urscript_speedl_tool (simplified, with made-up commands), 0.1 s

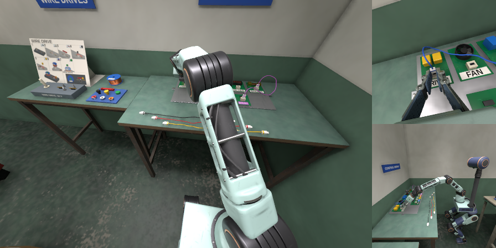R -4 408 796, 10 70 70, 99 -1 -13, 15. Base. Camera 1287, 0 73 69, 100 0 0

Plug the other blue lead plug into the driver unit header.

speedl(in_tool([0.000, -0.001, -0.009, 0.00, 0.00, 0.00]), a=5)
rq_move(240)
set_base([0.000, 0.000, 0.00])
